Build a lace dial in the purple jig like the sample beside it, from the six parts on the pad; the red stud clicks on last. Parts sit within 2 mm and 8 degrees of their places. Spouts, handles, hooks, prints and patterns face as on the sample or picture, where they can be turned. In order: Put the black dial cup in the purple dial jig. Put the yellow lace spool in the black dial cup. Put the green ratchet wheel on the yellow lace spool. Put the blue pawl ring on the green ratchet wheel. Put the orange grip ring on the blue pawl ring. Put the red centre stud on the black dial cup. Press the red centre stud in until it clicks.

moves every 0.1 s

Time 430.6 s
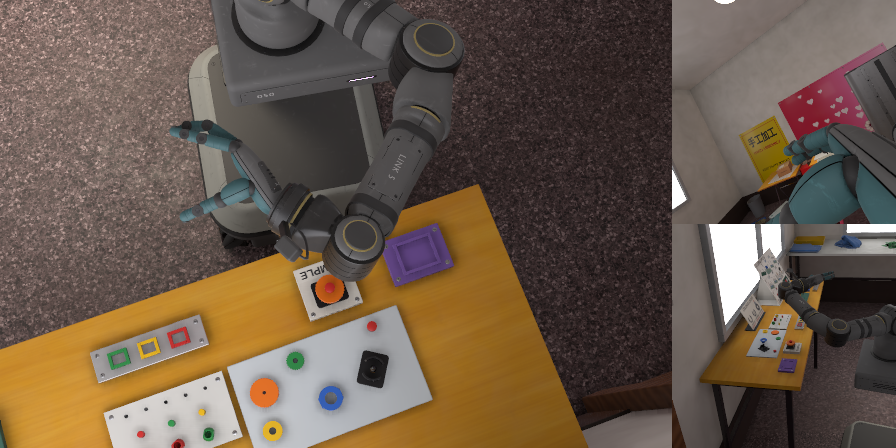C576 R461735325401513493490473596081t513490603i518589604m503590605e536762374

R499500500
Rm500499500
Ri498500500m500484499
Ri496500500m500463488
Ri496500500m501452468
Ri497500500m502463463
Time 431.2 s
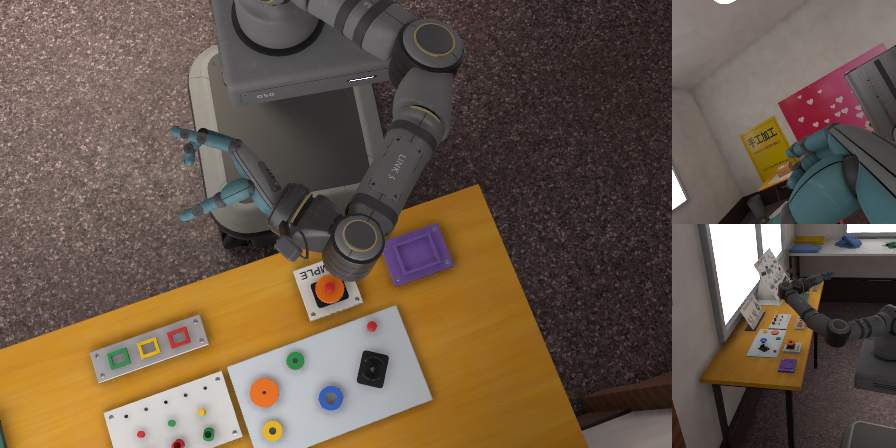C576 R461736325401512493490473596065t513490603i514589604m504546586e536762374

Rm501483472
hold
Rm500498494
Rm500500496
R497502495503498499500t500506501i500495501
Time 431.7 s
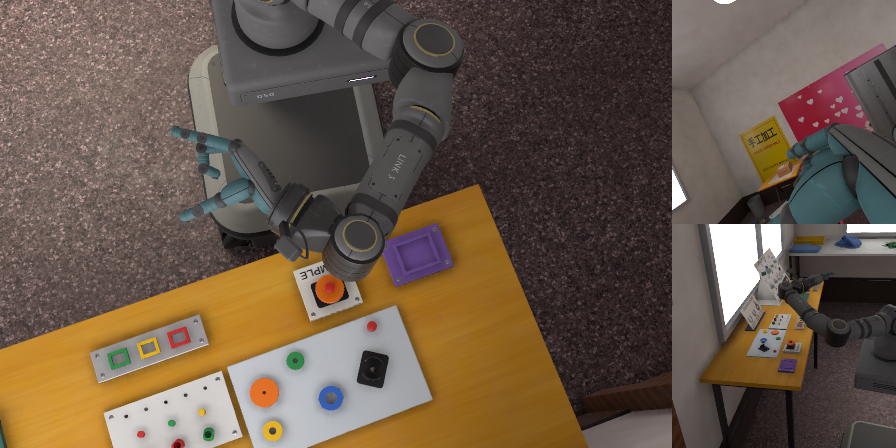C576 R461736325401512493490473596060t513490603i513589604m505536564e536762374

R493506487508494498500t500509500i499490498
R489510478514490497500t500512495i500488494
R486513472518486496500t500513489i500487487
R485514468520485495500t500511487i500491488
R486514467520484494500t500508497i500495499m501500499
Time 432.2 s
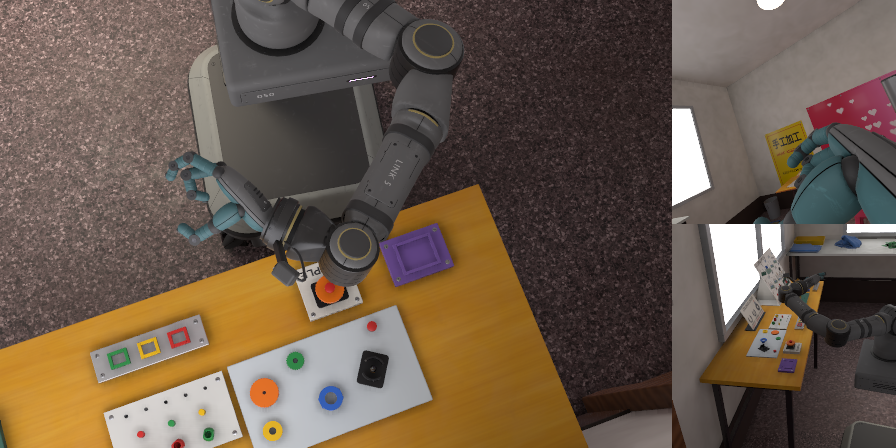C576 R457740316403519483476456586033t513508594i513570593m505537563e536762374

R487514466520484493500t501518497i502484496m501500497
R489514466520483492500t500501497i500499498m501500500
R490514466520483492500t500509497i501490495m500500499
R492514466520483492500t499493497i499508499m500500501
R493514466519483491500
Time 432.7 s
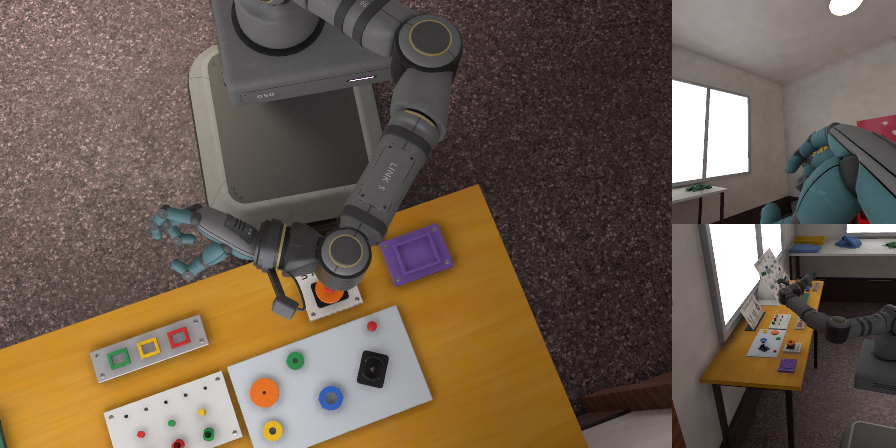C576 R453745304410533471456440567020t513516592i514561591m506537561e536759374

R494514466519483491500
R496513467518482490500
R498513468518482490500
R501513469517482489500
R503513470517482489500
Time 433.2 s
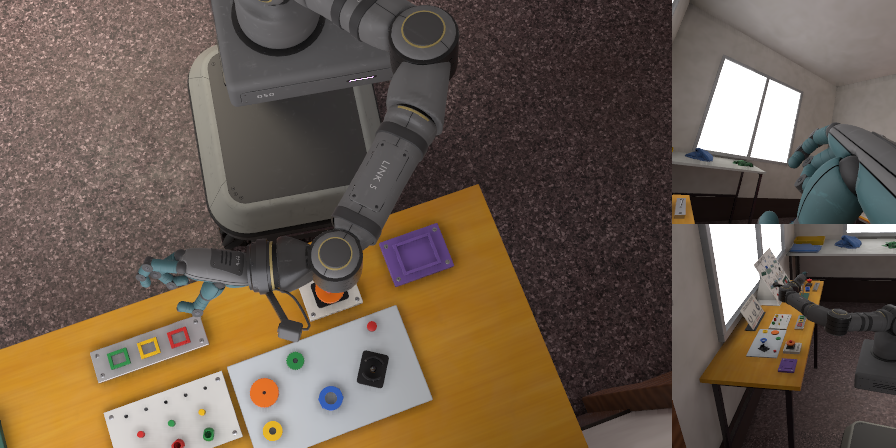C576 R452752290425554462434434536030t513510591i513569591m506537562e534752373

R505513471516482488500
R506512472516481488500
R509512473515481488500
R511513474514480488500
R514513476513480487500
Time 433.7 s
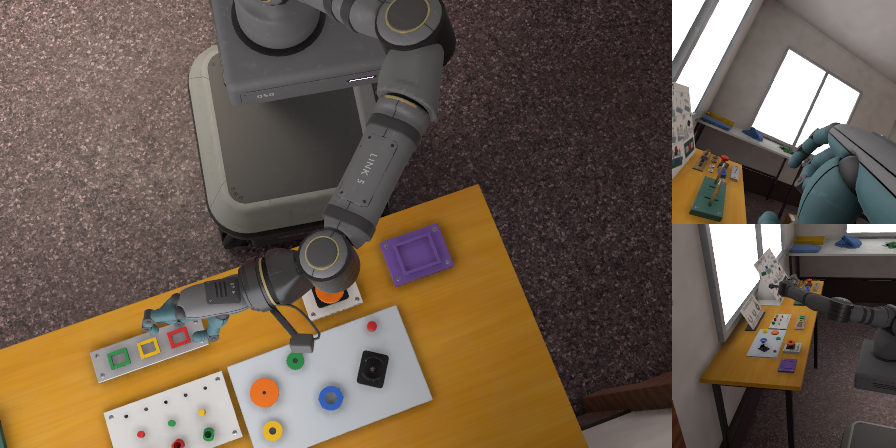C576 R456757279445573459419442505030t513510591i513569591m506537562e530741373

R516513477513480487500
R518513478512480487500
R520513479512480487500
R522514480511479487500
R524514481510478487500
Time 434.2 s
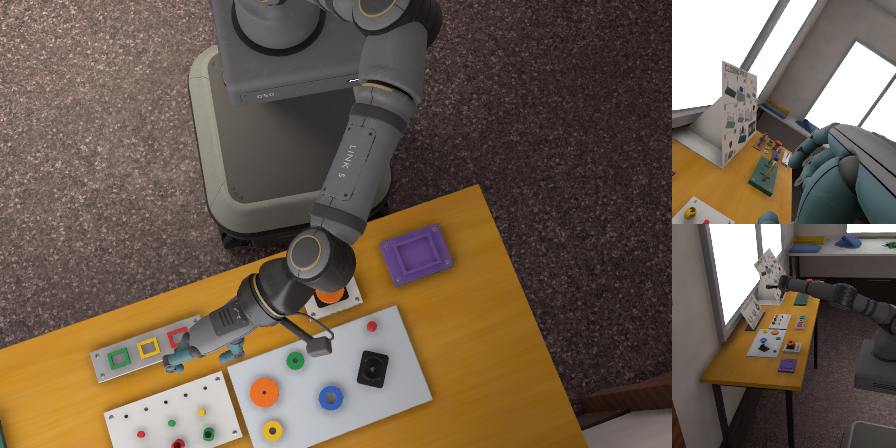C576 R465764271470587461413458474030t513510591i513569591m506537562e524730374

R527514483509478487500
R529514484508477488500
R530515486508477488500
R531516487507476488500
R532516488507476488500
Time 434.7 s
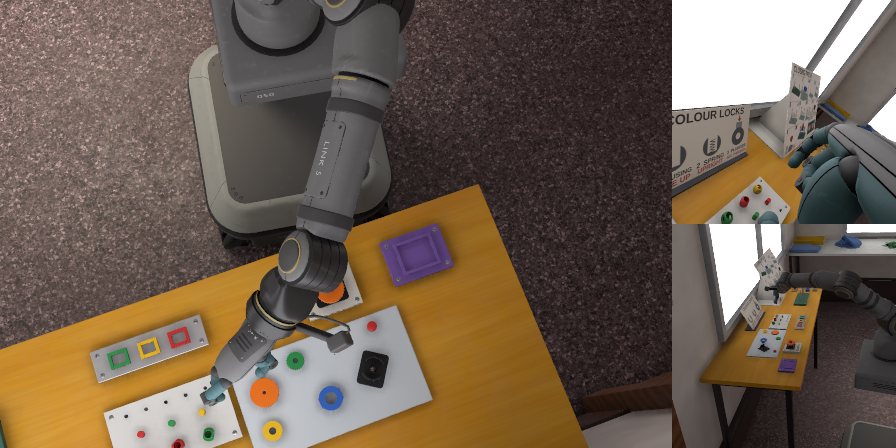C576 R477770265495594466420476445030t513510591i513569591m506537562e515721374

R533516490506476489500
R534517492505476490500
R534518494504475491500
R533519496504475491500
R533520498503474492500
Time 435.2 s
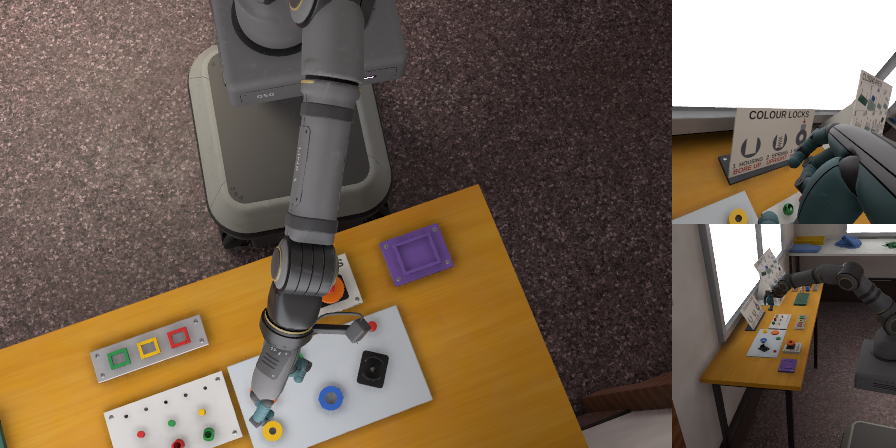C576 R489777263515595473438488423030t513510591i513569591m506537562e504716373

R532521500503474492500
R532522502503474493500
R530523505502474494500
R529523507502474495500
R527525509502473496500
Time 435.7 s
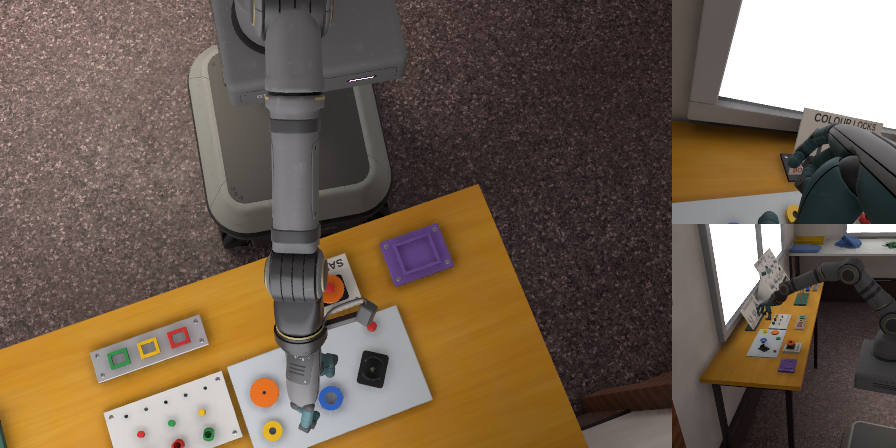C576 R502785264530594485467496406030t513510591i513569591m506537562e492715370

R525526511502473497500
R523527513502473498500
R521527516502473499500
R519527517502474499500
R516527518502475500500
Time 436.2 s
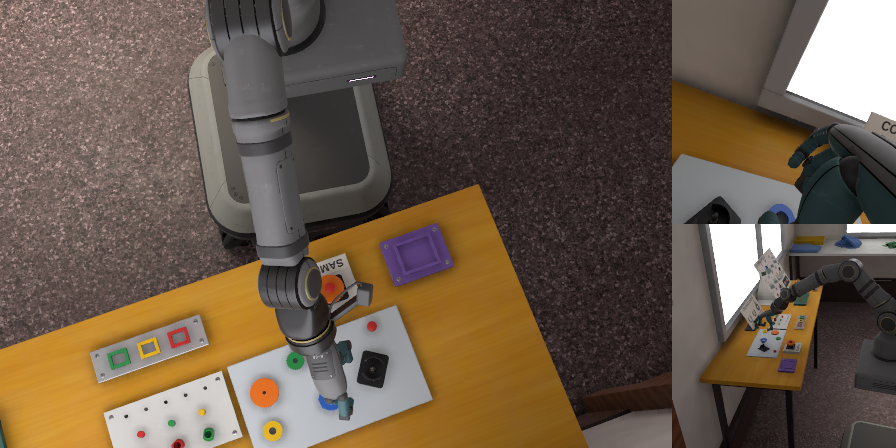C576 R511796270535594499501499400030t513510591i513569591m506537562e480719366

R511521514501480500500
R506513509
hold
hold
hold
hold
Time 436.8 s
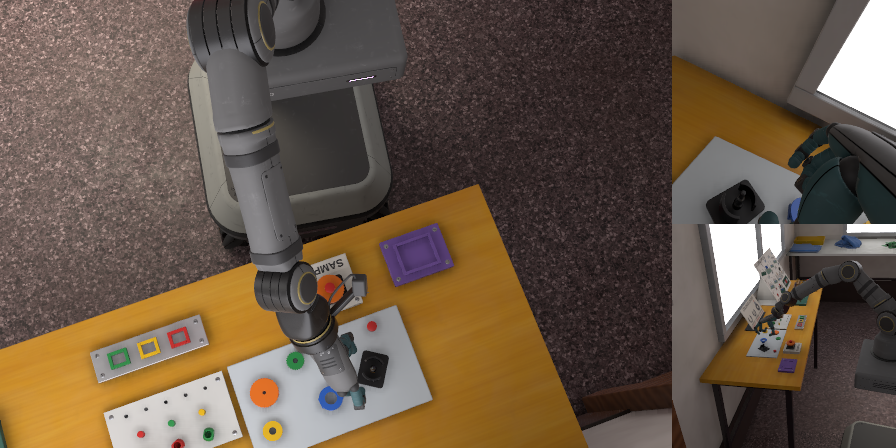C576 R514801274534594506519500402030t513510591i513569591m506537562e475722364

R503504501
R507508502
R511515503
R514519503
R514522503
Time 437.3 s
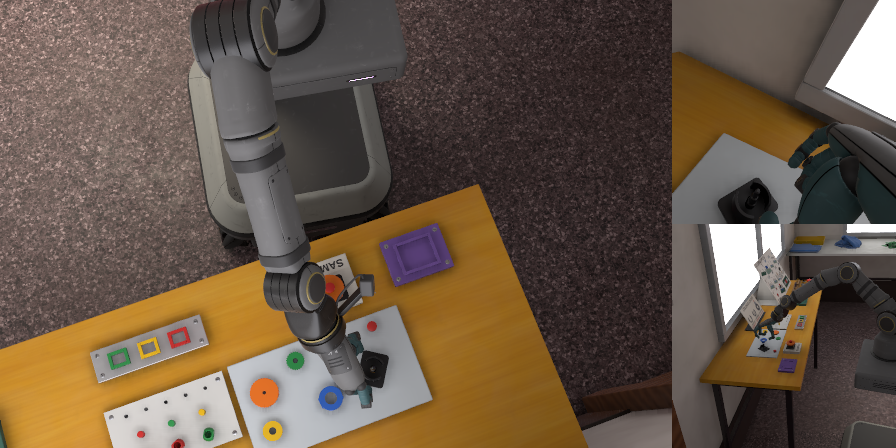C576 R517806274534594506519500402030t513510591i513569591m506537562e476723362

R512523503
R509522502
R506520501
R503516501
R501511500
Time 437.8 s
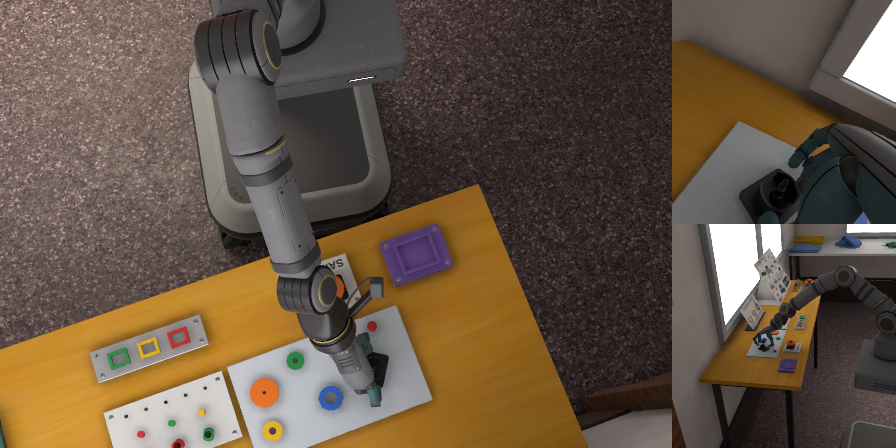C576 R520814275534594506519500402030t513510591i513569591m506537562e476727360

R500507500
hold
R500501500
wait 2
Rt501505500i501495500
hold
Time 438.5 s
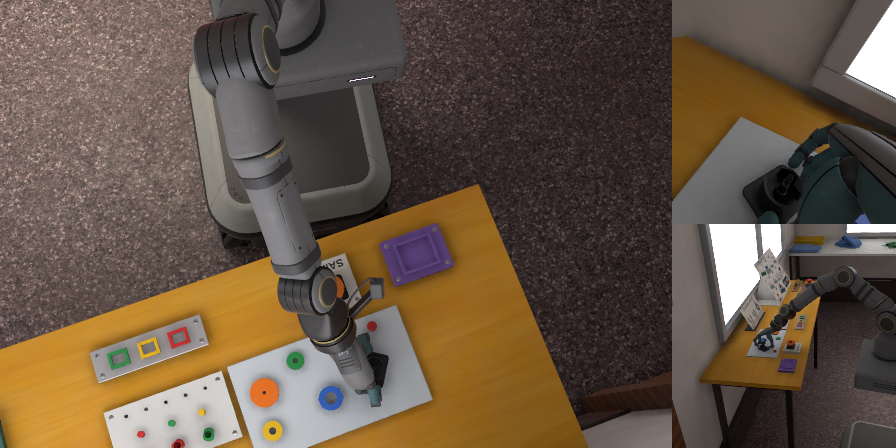C576 R520815275534594506519500402029t513511591i513568591m506537562e476728359

hold
Rt500503500i500495500
Rt500502500i500495500
Rt500502500
Rt500498500i500499500
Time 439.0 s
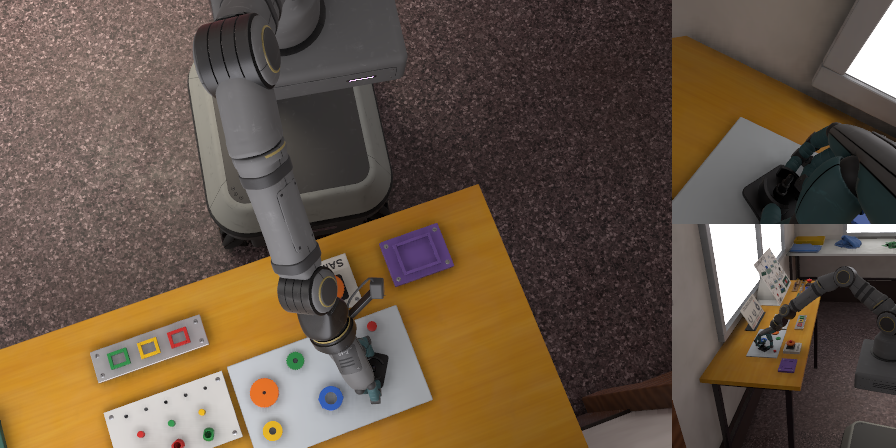C576 R520815275534594506519500402020t513516591i514561591m506537562e476728359

Rt500500499i500498499
Rt500503499i500496499m500500497
Rt500505499i501495499
R500497500
R500492500t501507499i501493498m500500497
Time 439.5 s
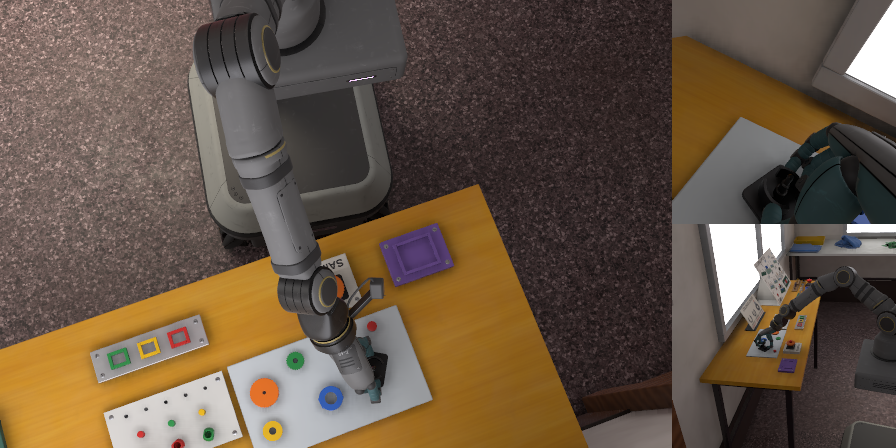C576 R520815275534594506519500402019t513516590i514559591m506537559e476728359

R501486503501503500500
R503481508501509500500m500500497
R506480517501516500500m500500497
R509481526500521500500
R513485536500524500500
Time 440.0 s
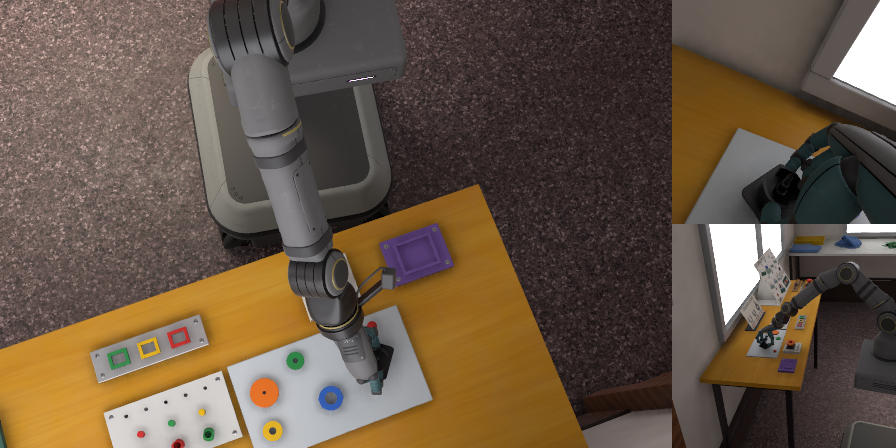C576 R522809279535594503506501400019t514517591i514559591m506537555e482720364

R516489543500525500500m500500498
R517492547500524500500
R517495546500523500500
R516497545500522500500
R515499543500521500500
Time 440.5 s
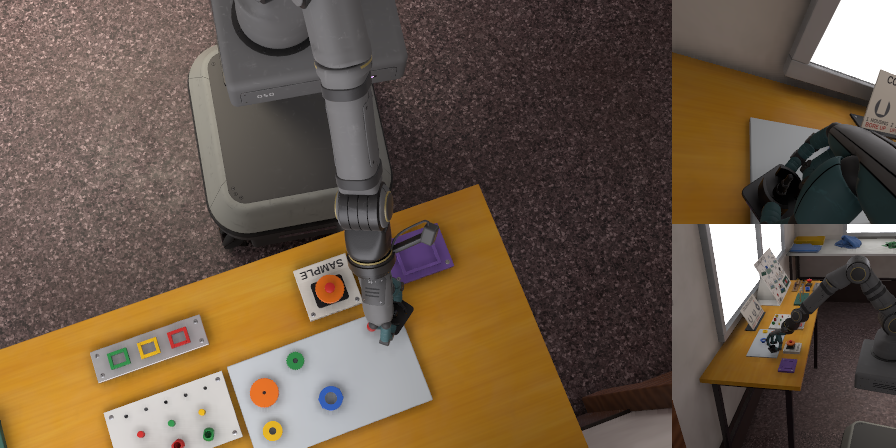C576 R528807295534594492475501403019t514517591i514559591m506537553e503710381

R515500542500520500500
R515501541499521501500
R516502540499522501500
R516503537499524501500
R516504532498524501500e564566575
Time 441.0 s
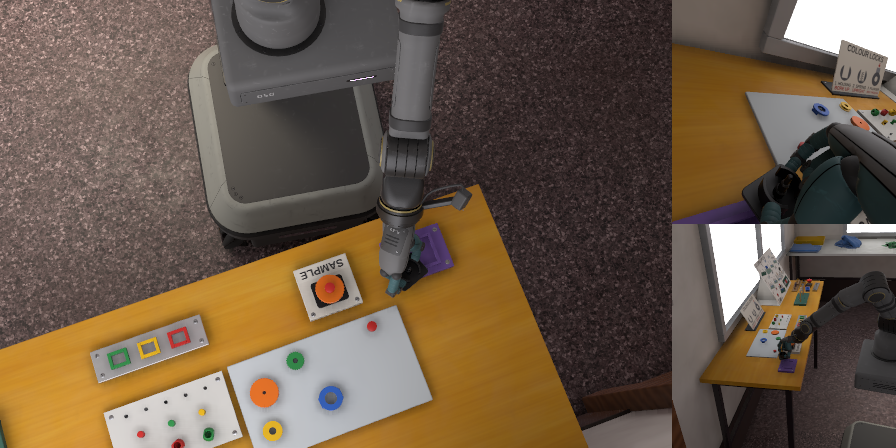C576 R534808311530594484449502414018t514517591i514559591m506537553e530717405

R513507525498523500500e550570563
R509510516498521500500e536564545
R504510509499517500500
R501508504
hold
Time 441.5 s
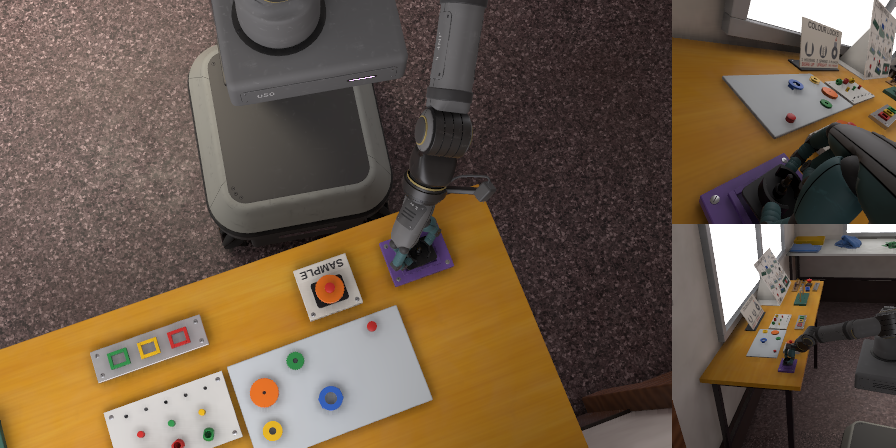C576 R537811318525593475428500430019t514517591i514559591m506537553e544739422

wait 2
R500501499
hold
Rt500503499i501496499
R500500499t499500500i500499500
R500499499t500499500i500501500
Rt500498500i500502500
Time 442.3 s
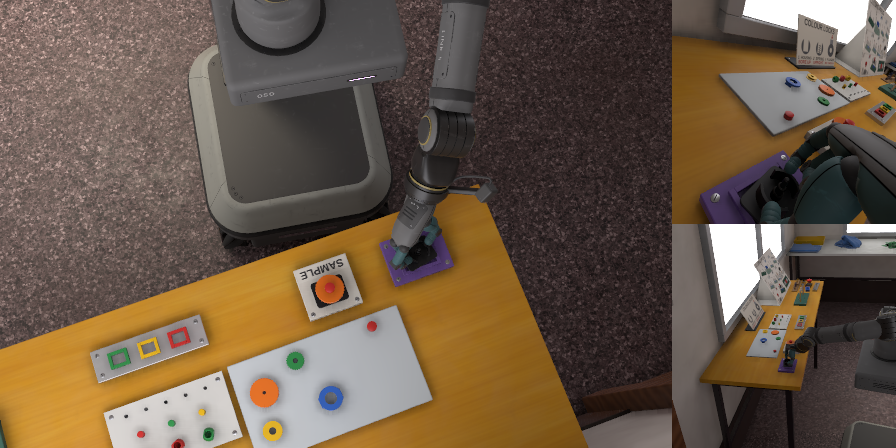C576 R537811318524594474427500431019t514517591i514560591m506537553e544740423

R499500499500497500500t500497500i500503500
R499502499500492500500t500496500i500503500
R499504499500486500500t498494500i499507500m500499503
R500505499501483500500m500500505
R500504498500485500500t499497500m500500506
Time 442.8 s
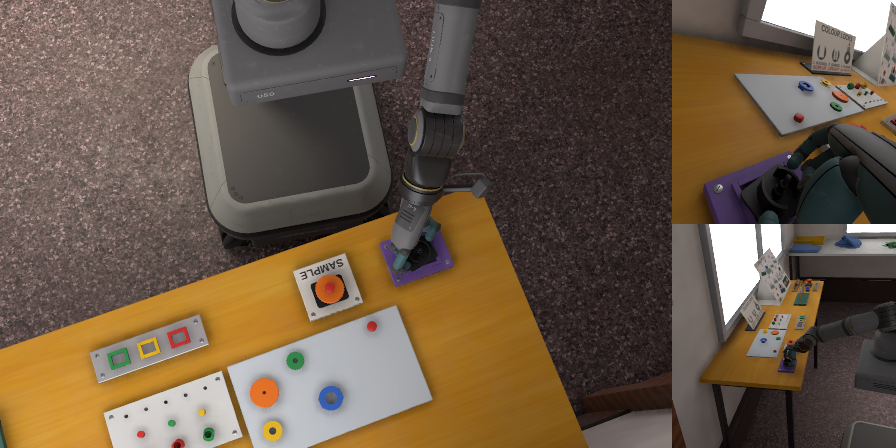C576 R538813318527594478437500422029t512510591i513567591m506536557e542733420

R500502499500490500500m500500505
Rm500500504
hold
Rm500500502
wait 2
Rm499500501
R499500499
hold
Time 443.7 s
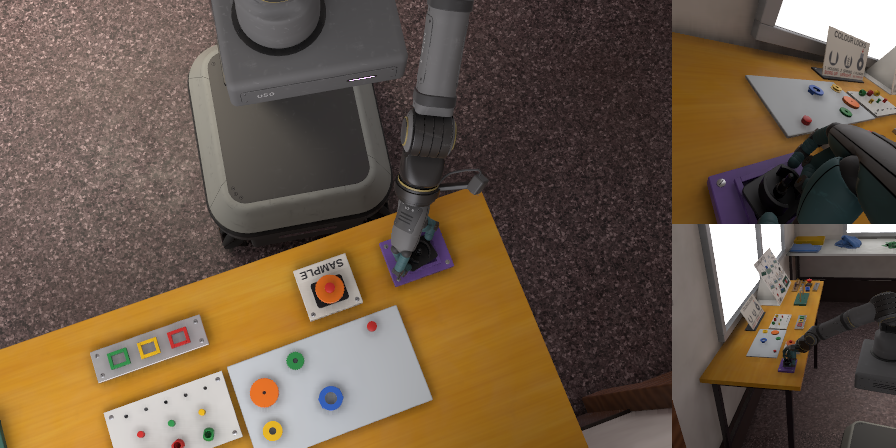C576 R538813318528594480442500418030t513510591i513568591m505536562e538727416

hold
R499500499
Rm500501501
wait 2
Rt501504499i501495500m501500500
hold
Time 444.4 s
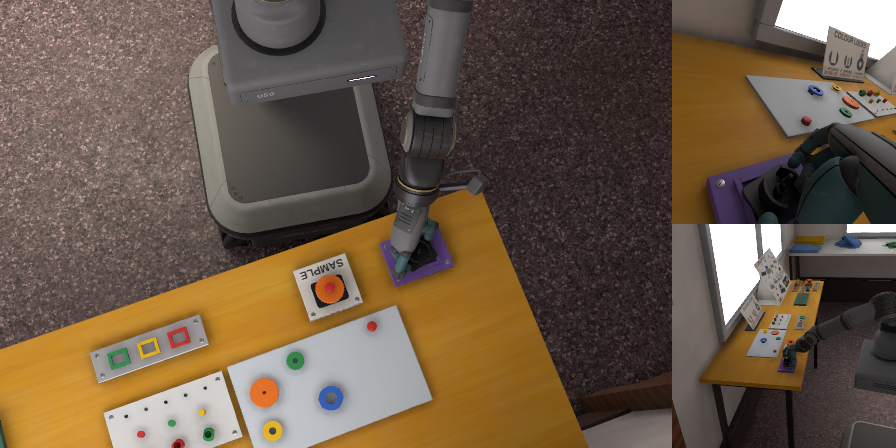C576 R538813318528594480442500418029t513510591i513568591m505537563e538727416

Rt501505500i500495500
Rt500504500i500495500
Ri500495500
Rt500503500i500495500
Rt500498500i500499500
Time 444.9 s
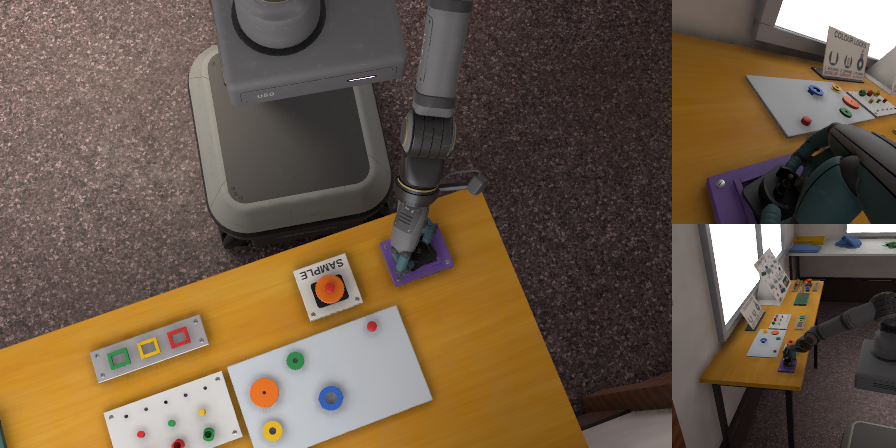C576 R538813318528594480442500418020t513515591i514560592m506537562e538727416

Rt500500499i500498499m500500499
Rt500503499i501496498m500500497
Rt501506499i501495498
R499499499500502500500m500500497
R499497499500506500500m500500497
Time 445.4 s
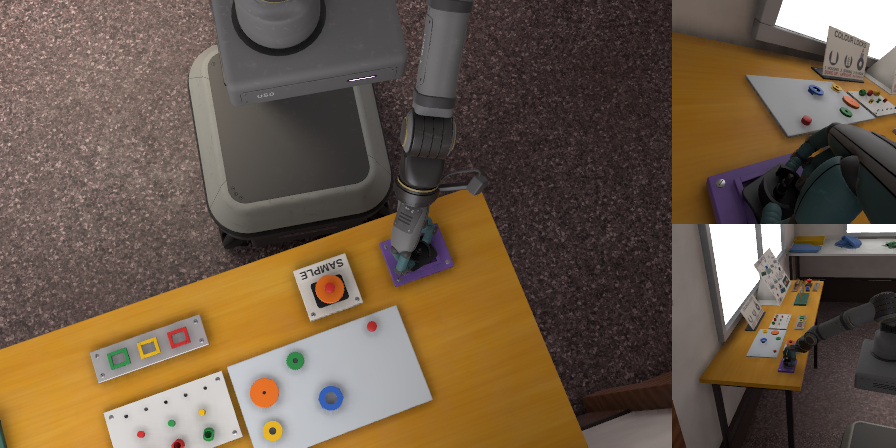C576 R538813318528594480442500419019t514516590i514559591m506537560e538727416

R499497499500511500500t500502500i500497500
R500497499500516500500m500500497
R499498500500516500500
R499499500500512500500i501496499
R499499500
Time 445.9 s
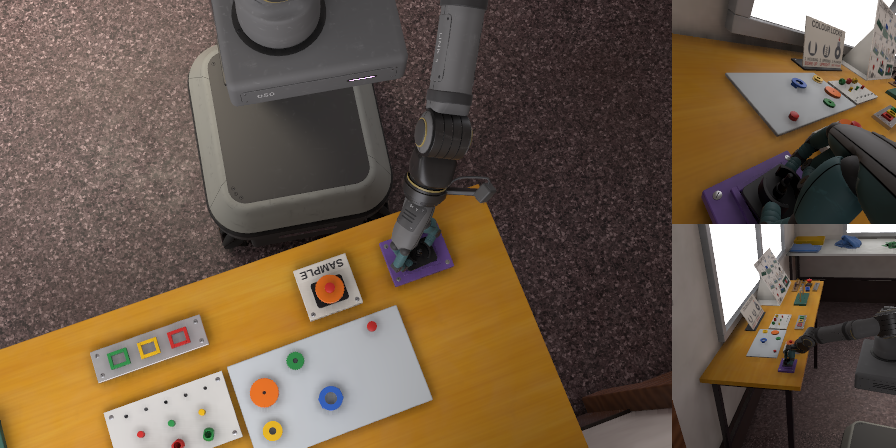C576 R538812318525594475429500429019t514517591i514560592m506537556e544739422

hold
hold
hold
hold
R499499500505503499500
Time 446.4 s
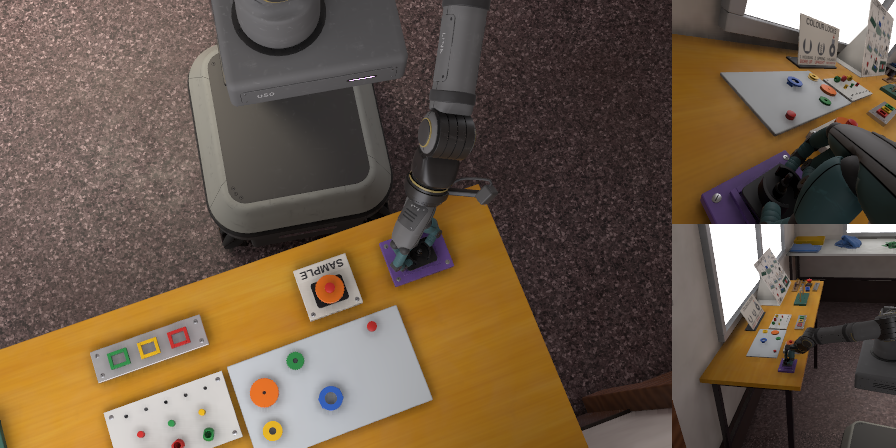C576 R538812318524594475428500431019t514517591i514560592m506537556e545741422

R498499500509505497500
R498500500509505497500
R498502499
R499502499503501499500
R498502498
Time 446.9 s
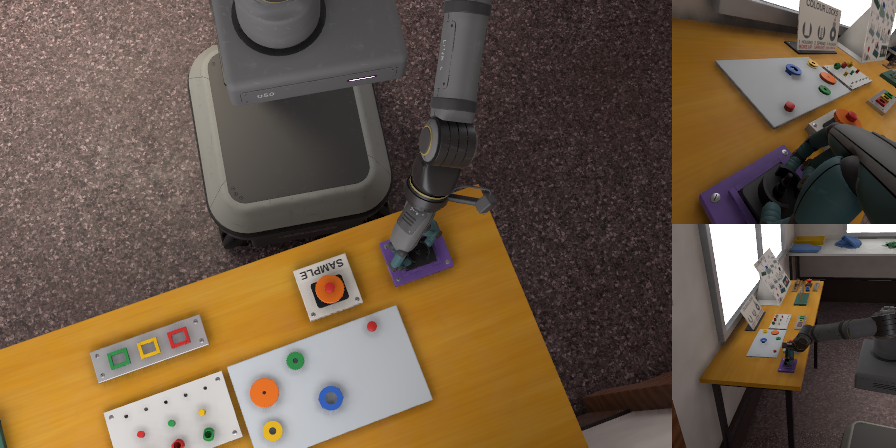C576 R537813318525595482425508435019t514517591i514560592m506537556e544739419

R499502498498500501500
R499503499495500502500
R499503500493500502500
R499503500493500502500
R499502501495500502500
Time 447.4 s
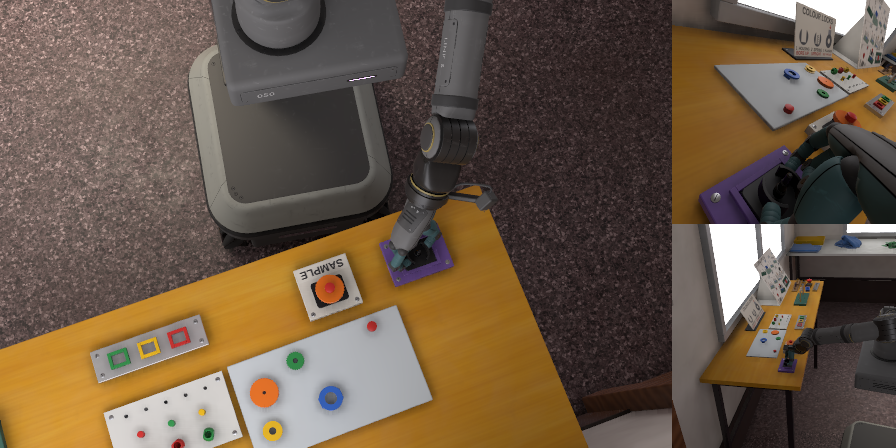C576 R537814318523594476425502434019t514517591i514560592m506537556e545742421

R499502500
R499501500498500501500
hold
hold
hold
R500500499501500500500i500497499
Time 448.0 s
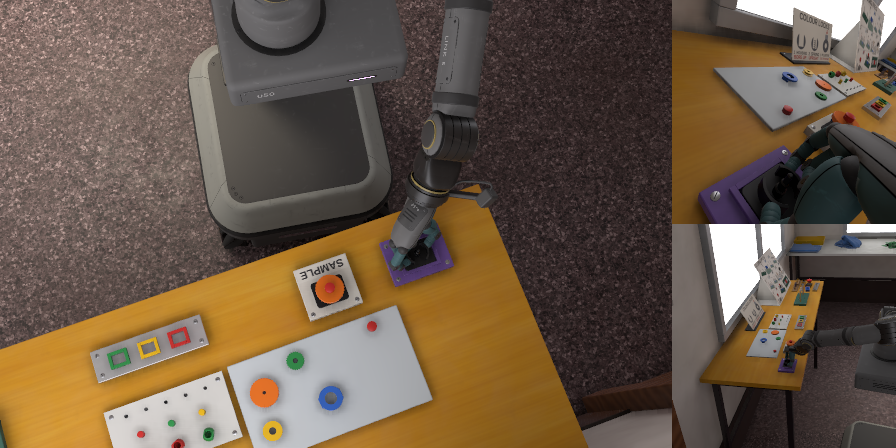C576 R537814318522594473425499434019t514517591i514560592m506537556e546744423

R500500499502500501500t500501500i500499500
Rt500499500i500501500
R499497499t500498500i500501500
R499489499t500497500i500502500
R498480498t500497500i500502500
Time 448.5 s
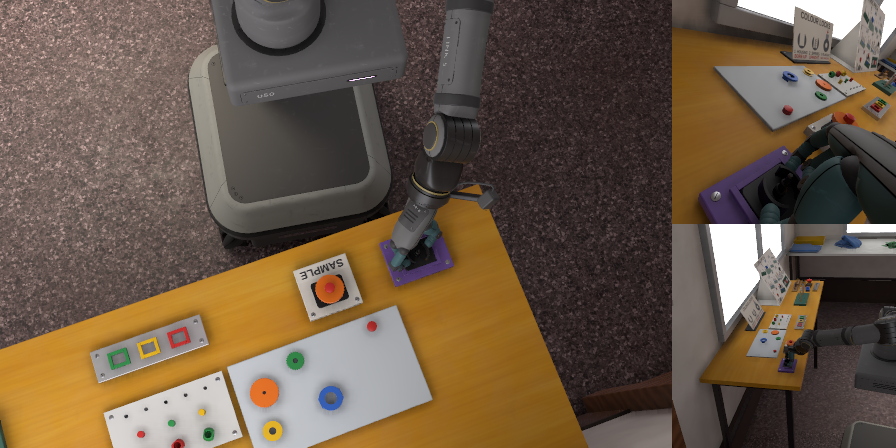C576 R537813318521594475425500434022t514515591i514562592m506537556e546744422

R492470492501498501500t498495500i499506500m500500501
R485465482502496503500i499507500m500500504
R473467468503493504500m500500505e493476468
R463474455504492505500t500499499i499502499m500500505
R456484447504492505500
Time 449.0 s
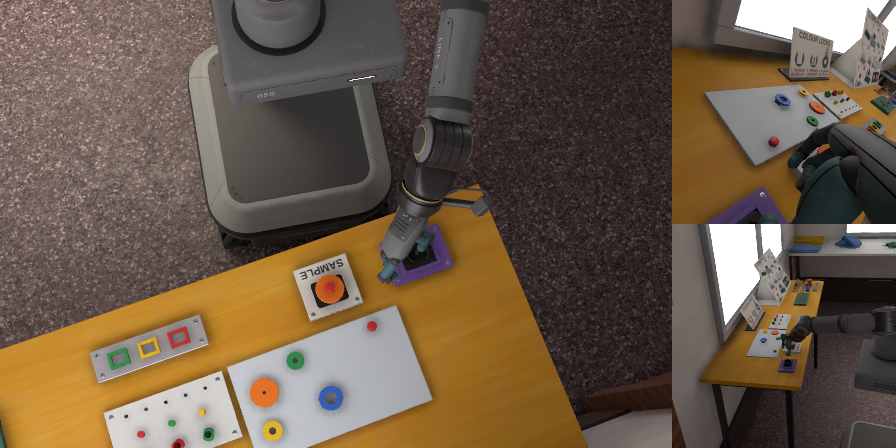C576 R531802310519596479428499430030t512510591i513569592m506537560e543736416

R452491442504492505500t501500500
R451496441503492505500
R450498440503492504500
R450498440503492504500
R450499441504492504500
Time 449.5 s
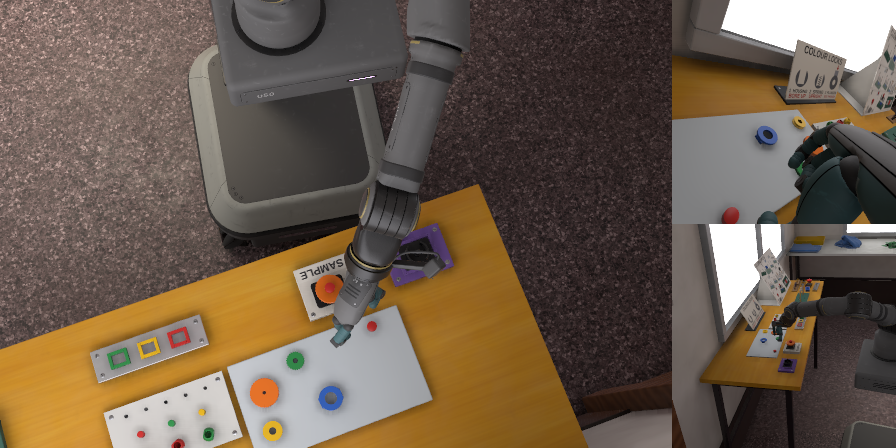C576 R513800288515598486436498423030t513510591i513568591m506537562e535731390

R450499441503491505500
R450500441503491505500
R450502441503492505500e459522443
R452505442503492505500e456529445
R456512447504492505500e455535450
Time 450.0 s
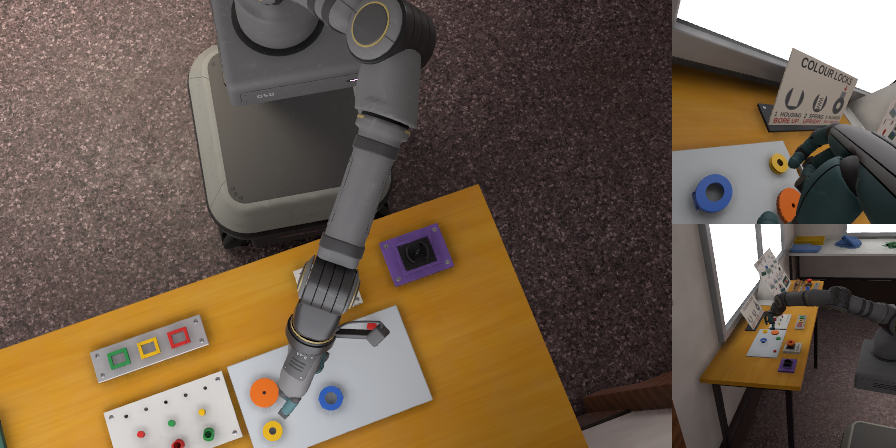C576 R493800266509599492445498416030t513510591i513568591m506537562e520736367

R462519455504492504500e456537457
R472525467504492504500
R483528479503492504500
R492522489502494503500
hold
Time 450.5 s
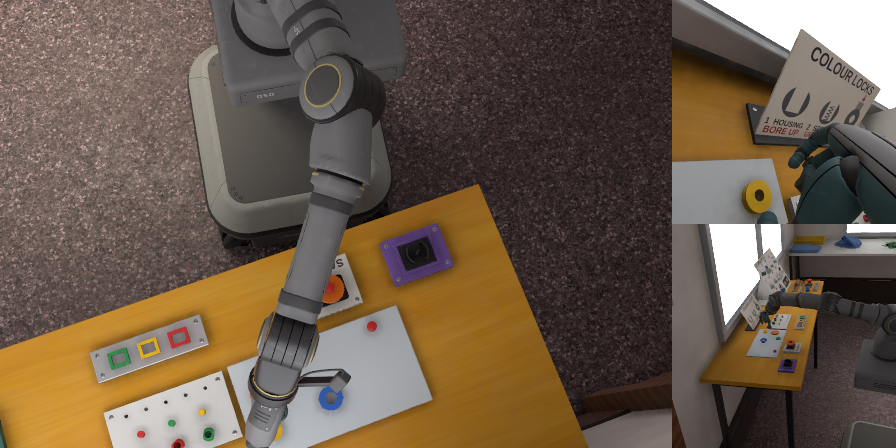C576 R483807254504600498454500411030t513510591i513568591m506537562e507748354

hold
hold
hold
hold
R500505500t500504499i500498500
R501511500i500497499
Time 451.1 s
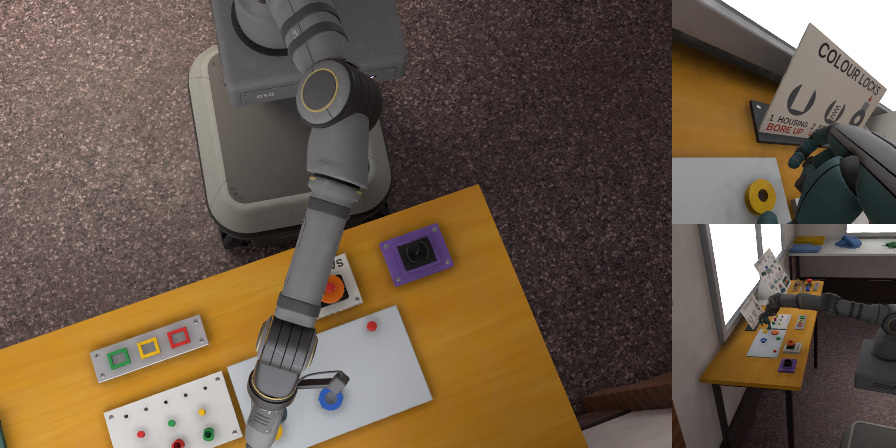C576 R482810253503600498455500411029t513511591i513568591m506537562e506749354

R501516500t500503500i500498500
R501517500
R500514500500499500500t500503500i500497500m500500499
R500511500t500499500i500499500m499500501
R500507500t500502500i500497500m499500500
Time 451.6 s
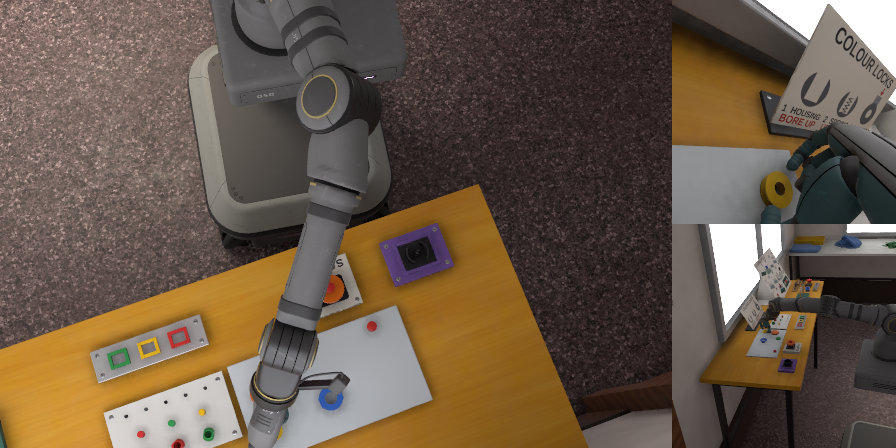C576 R483816253503600498456500410023t513515590i513564591m506537561e506752353

Rt501500500i500500501m500500501
Rt500501500i500498500
Ri500501500
Rt500499500
Ri500501500
Rt500502500i500497500
Rt501504500i501495500
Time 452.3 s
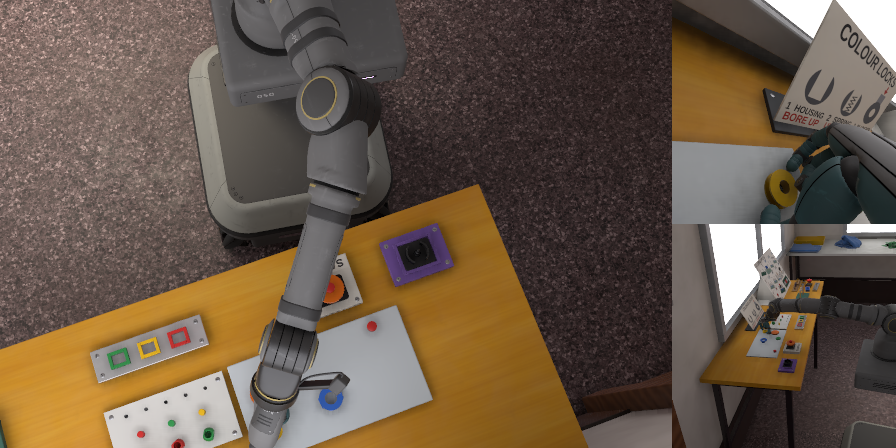C576 R483817253503600498456500410022t513515591i514563591m506537562e506752353

R499499501
Rt501503500i501495500
Rt500502500i500495500
R499500500t500502500
Rt500501500i500499500
Rt500501499i500499499m500500499
